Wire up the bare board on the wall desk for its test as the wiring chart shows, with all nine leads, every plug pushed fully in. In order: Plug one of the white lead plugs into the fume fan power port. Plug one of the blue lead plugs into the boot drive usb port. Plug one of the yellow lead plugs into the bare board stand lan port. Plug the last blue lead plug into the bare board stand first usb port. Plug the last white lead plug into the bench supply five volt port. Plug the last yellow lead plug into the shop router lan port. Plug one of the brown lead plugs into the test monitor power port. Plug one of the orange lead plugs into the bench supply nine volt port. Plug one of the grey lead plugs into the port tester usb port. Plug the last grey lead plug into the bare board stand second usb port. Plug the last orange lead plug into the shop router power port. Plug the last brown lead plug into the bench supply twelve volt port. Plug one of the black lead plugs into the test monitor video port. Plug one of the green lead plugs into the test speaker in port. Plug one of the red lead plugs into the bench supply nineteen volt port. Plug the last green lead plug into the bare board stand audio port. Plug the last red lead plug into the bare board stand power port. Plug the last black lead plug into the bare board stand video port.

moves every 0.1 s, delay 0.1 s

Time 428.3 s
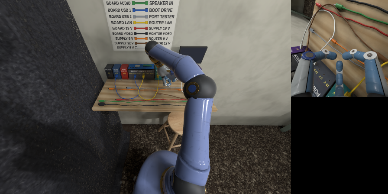C544 R543591383554584495417555508017t500484633i514508632m486508633e545548313 E500544

R519516498500498501500
R523518497500498500500
R521518497
R518517497500499500500
R514515498
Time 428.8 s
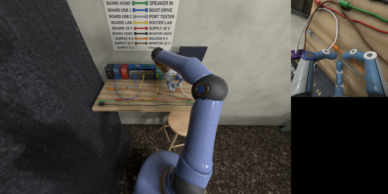C544 R554601382554584497416555505017t500484633i514508632m486508633e551545308 E500544

R508514498
R504512499t500503500i498499500m502499500
R503507500t500505500i496498500m504498500
R503504500t500505500
R504503500t500505500i496499501m504499501
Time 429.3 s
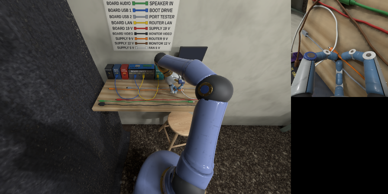C544 R556605381554584497416554505009t500488632i512505632m488506632e552545308 E500544

R504503500t500504501i496499501m504499501
R504503500t500504501i496499501m504499501
Rt500503501i495498500m504498500
R503504500t500503502i500500499m505498500
R503503500t500503501i500500499m505497499
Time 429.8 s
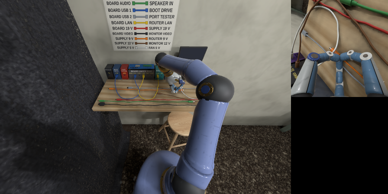C544 R557605381554584497416554505001t500494631i509505634m492504634e553545307 E500544

R502501501t500503501m501500499
R499498501t500504501
R493497501
R486496501t500501499i497498498m504497497
R483495501t500505495i491494493m510493492
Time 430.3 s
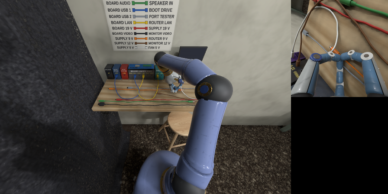C544 R554603382554584497416554505001t500496633i510506633m492506634e551545308 E500544

R482494501t500509492i486491489m515490487
R484490501t500511492i486491488m516490487
R487486500m514490487
R492490500
hold
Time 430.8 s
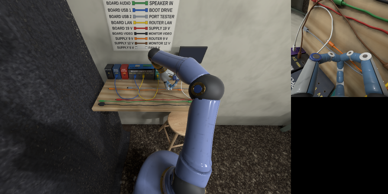C544 R546598382554584497416554505000t500497632i507505632m495506632e547546310 E500544

Rt500507495i491494493m509492492
Rt500502499i497498498m504496497
R501500500t500500499i499499498m502497498
R504502500t500497500i501500499m499499499
R508503499t500491500i504503499m495502499
R509504499t500488501i506504501m492504500
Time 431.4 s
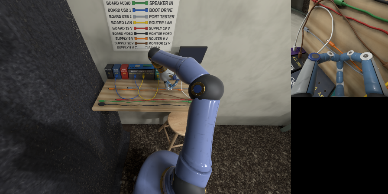C544 R547599382554584497416554505001t500494632i509505632m493505633e547546310 E500544

R509504499t500490500i506503501m493504500
R509504500t500495500
R509504499t500499500
R509504499m499500500
R509504500
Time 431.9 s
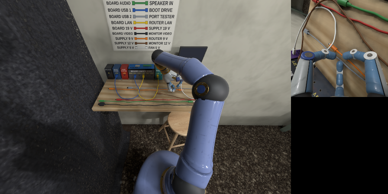C544 R553602381554584497416555505019t500483633i515509633m485509633e550545308 E500544

R508506500t500501500i499499500m500499500
R508507499
R508508499m501499500
R506509500t500503500i497499500m502499500
R504506500t500505500i495497500m504498500
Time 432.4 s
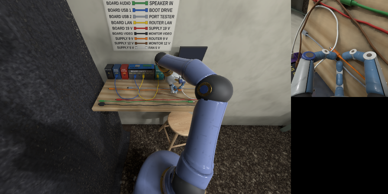C544 R557605381554584497416554505015t500484633i514507632m486507632e552544307 E500544

R505505500
Rt500499500i495499500m504499501
R503505500i495498500m503498501
R504504500i495498500m504498501
R505504500i500501500m504499501
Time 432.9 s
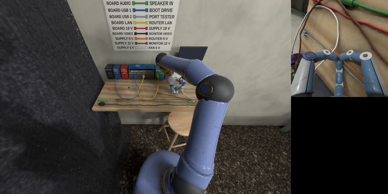C544 R558605381554584497416554505006t500486631i508503633m491504632e552544307 E500544

Rt500502500i496499497m503500498
R502503500t500503499i494498496m504499497
R501500500t500504499i493498496m505499496
R498497501i493497495m506498496
R492496501t500504499i492497495
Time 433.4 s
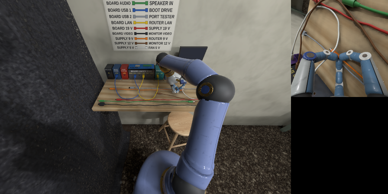C544 R558605381554584497416554505005t500488631i508503633m491504632e552544307 E500544

R486496501i491496494m508497495
R483496501t500504498i490496493m509496494
R482494501t500503499i490496493m510496494
R484490501t500503499i489496492m511496493
R487486500t500504498i488495491m512496492
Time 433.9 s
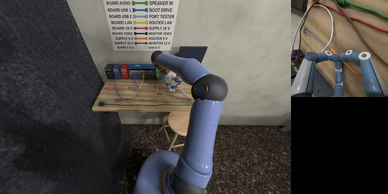C544 R550601382554584497416554505002t500491630i508502633m491502632e548545309 E500544

R493490500i487495490
Rt500505498i486495490m513495491
R500500500t500505497i485494489m514495490
Rt500506496i484494488m515494489
R502498500t500507496i483493487e504501501
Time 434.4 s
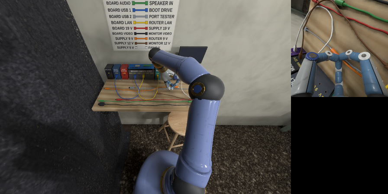C544 R548599382554584497416554505001t500491630i508502633m491502633e547545309 E500544

R515489500500499501500m516494487
R530481500500498501500t500507495i483493486
R538481500500497501500t500508495
R541488500499497501500
R543493500499497501500
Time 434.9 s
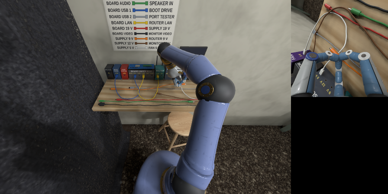C544 R563592382553585498415553502001t500492630i508502634m491502633e553543305 E500544

R544497500500497501500i482492486
R544498500500496501500
R545497499500496501500m517493487e518500491
R544497500500497500500
R544498500500497500500
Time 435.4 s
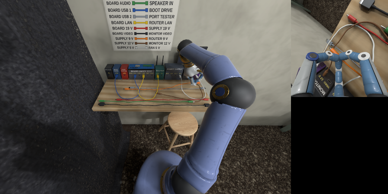C544 R587590382551586501414551496001t500492631i508502634m492502634e561543300 E500544

R544498500500496501500
R544498500500496501500
R544499500500497501500
R544499500500497500500
R543498500500496500500
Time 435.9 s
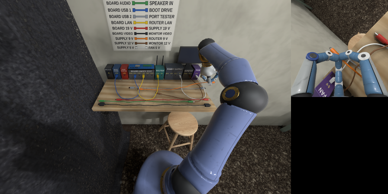C544 R611590382549587504413549490001t500492631i508502634m492502634e570546299 E500544

R539497501500495501500
R522497502500492502500e514506498
R501496503500488502500
R480494504500483503500
R464494506500479504500
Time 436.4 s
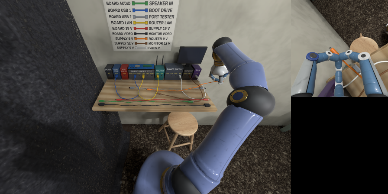C544 R618588384543589512415545473001t500492631i508502634m492502634e575547297 E500544

R457496506500477504500
R457498506501477504500
R457499506502476503500
R457500506503476502500e497491483
R456500506503477501500
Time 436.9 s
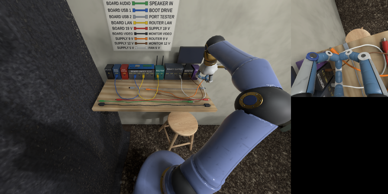C544 R594587388529590531432542440000t500492631i508502634m492502634e571540288 E500544

R457501506503477501500
R457500506504477500500
R458501507506477499500
R458502507506477498500
R458504506507477497500e502498490
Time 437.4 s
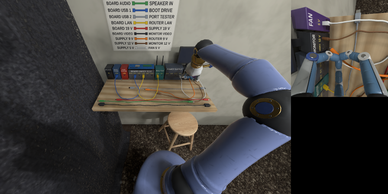C544 R573587391516587546460549422000t500492631i507502634m492502634e569537282 E500544

R458509505508477496500
R461514505508478496500
R468515507507482496500
R476514510506486497500
R487512513504492499500
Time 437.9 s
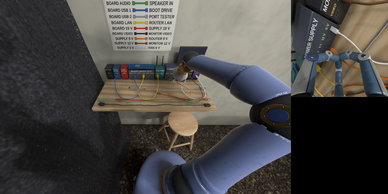C544 R551593396502578562498562422000t500492631i507502634m492502634e570537278 E500544

R496510515
R499505510
hold
hold
R500500500
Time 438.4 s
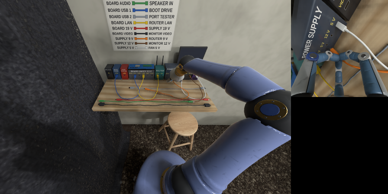C544 R550596400500578563499563422000t500492631i507502634m492502634e571539282 E500544

hold
hold
hold
R500499503498500500500
R500498507497500500500
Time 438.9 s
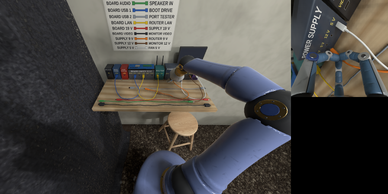C544 R550596401500578562499562422000t500492631i507502634m492502634e571539283 E500544

R500498508497500500500
R501499506
R500499505
R500499506
R500500507
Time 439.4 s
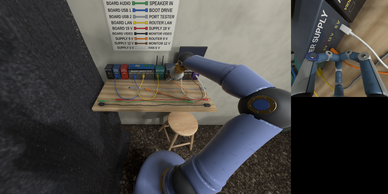C544 R550595404500580560499560420000t500492631i507502634m492502634e572541288 E500544

R500500508501500499500
R500500509502500499500
R500501510502500500500m517492486
Rt500507495
hold
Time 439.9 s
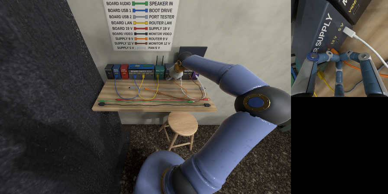C544 R550596407500579561500561421000t500493630i507503634m492504634e572542290 E500544

hold
R500500502
R500500499
R499499498t500504497i487493489m512494490
R499497497t500498500i497499495m503500495
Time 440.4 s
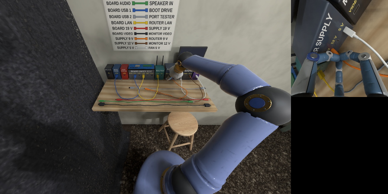C544 R550595406500579561500561421000t500493631i507503634m492503634e572542289 E500544

R500491494t500494501i504504498m497504498
R500484491i505505498m496505499
R499477487499502502500i504505499m496504500
R499475484497506505500t500498501i503502501
R499479483495514509500t500497501i503502501m497501501
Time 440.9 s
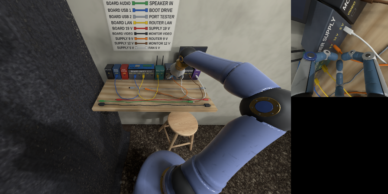C544 R550588401500580561496561421012t500487632i512507632m488507632e571539285 E500544

R497486484492521514500m498501500
R496492484491525516500t500498500
R496494485490527517500
R495496489490528516500
R496498493490528514500
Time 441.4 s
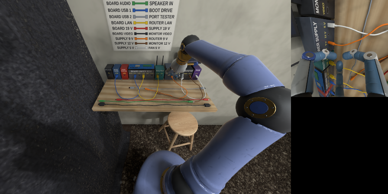C544 R548582392500589546444538427017t500484633i514509633m486508632e563536284 E500544

R496498495490529513500
R496499495490529512500
R496500496490530511500
R496499496490530510500
R496499496490530509500
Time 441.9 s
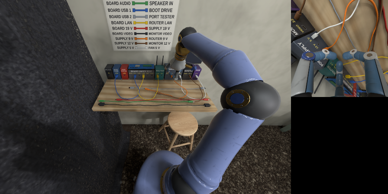C544 R546582389500595530409513460017t500483633i515509633m486508632e560538291 E500544

R496500496490531508500
R495501496490531506500
R496503495490530505500
R496511495491529504500
R497521495492527503500
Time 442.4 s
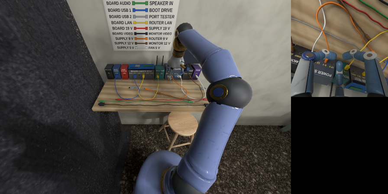C544 R543584386500599510402498520017t500483633i515509633m486508632e556542302 E500544

R497529495492525502500
R497530495493521501500e504505506
R498520497496513500500
hold
R500500499
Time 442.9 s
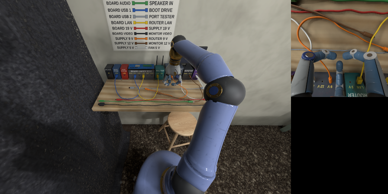C544 R542595384500600500413500549017t500483633i515509633m486508632e557544304 E500544

hold
R500502500
R500511501499500501500
R500520502
R500522502500500500500
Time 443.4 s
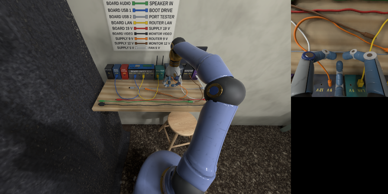C544 R542600384499600500413500549017t500483633i515509633m486508632e558544304 E500544

R499519501
R500515500
R500512500
R500506500
R500504500
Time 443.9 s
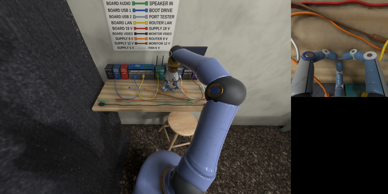C544 R541607385500600500413500549017t500484632i514508632m486508632e558544305 E500544

Rt500504501i497498501m503498501
hold
Rt500504501i497498501m503498501
Rt500504501i497498501m504498501
Ri497498501
Rt500504501i497498501m504498501
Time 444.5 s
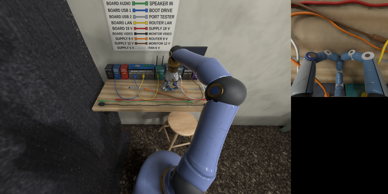C544 R541607385500600500413500549006t500490632i510506632m490506632e558544304 E500544

Rt500504501i497498501m504498501
Rt500504501i496498501
Rt500499500i496497500m504497500
Rt500501499i499499499m501499499
Rt500506496i494496495m506496495
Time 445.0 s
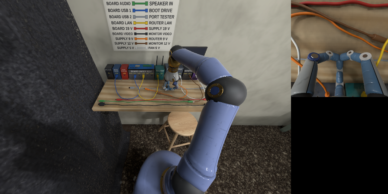C544 R541606385500600500413499549002t500491633i508504633m492504633e558544304 E500544

Rt500510494i489494491m511494491
Rt500513492i485491488m515491488
Rt500512492i486491488
hold
hold
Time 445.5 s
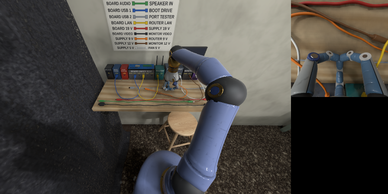C544 R542607385500600500413500549000t500493632i507505632m493505632e558544304 E500544

R498498501
R496493501
R490489501
R484489501
R477494501
R474499501
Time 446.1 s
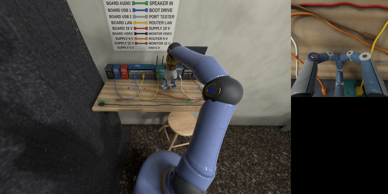C544 R537603385500600500413500549000t500493633i507505632m493505633e556544305 E500544

R476504501
R482508501
R490506500t500504494i493495492m507495492
R497502500t500491499i506503498m495502498
Rt500483500i514508500m486508500
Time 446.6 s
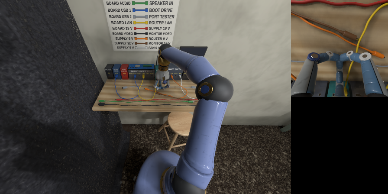C544 R527605385500600500413500549001t500492632i507504632m493504632e552545308 E500544

Rt500482502i516509502m484509501
R500500500t500489501m489507502
Rt500496500i505503501m495503501
hold
hold
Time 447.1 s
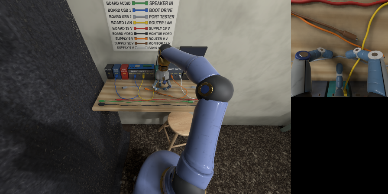C544 R527605385500600500413500549036t500473633i522513632m477513633e553545308 E500544

hold
R500498500t500501500
R500491500
R500484500
R500480500
R500480500
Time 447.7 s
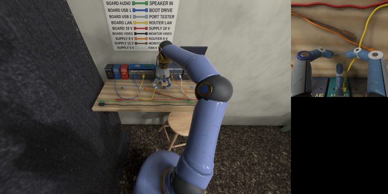C544 R527599385500600500413500549036t500474633i522513633m477513633e552545308 E500544

R500488500
hold
R500500500
hold
R498497500500501501500t500503500i498499500m503498500
R486485502499502504500t500505500i496497500m505497500
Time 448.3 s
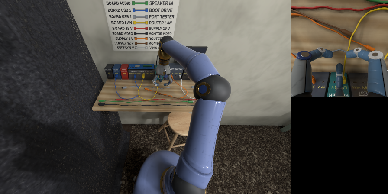C544 R527596385499600500413500549036t500474633i522513633m477513633e551545308 E500544

R474472503497503508500
R466469504496504510500t500504500i496497500m505497500
R464473503496505511500t500503500i496498500m504497500
R460484500495505513500t500503500i496498500m503498500
R456493497495506514500t500500499i498499499m502499499
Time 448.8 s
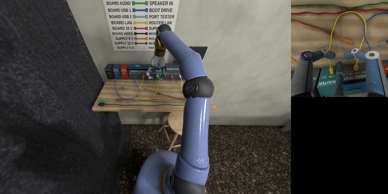C544 R513583386486599495417491555022t500481633i517510633m484509633e544550316 E500544

R454498496494506514500t500504497i494497496m507497496
R454499496494506515500t500500499i499499499m502499499
R457504499494505514500t500503499i496498498m504497498
R461508503494505513500t500500502i502501502m497501502
R468516511495504510500t500501500i499500500m501500500
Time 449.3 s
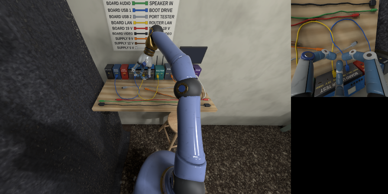C544 R486582385459590487428477566012t500484631i512507630m489506631e538556322 E500544

R475523517497503507500t500499501i502501502m497502502
R480527513497502506500e501516513
R484526506498502505500e510508507
R491516502499501504500
R497506500
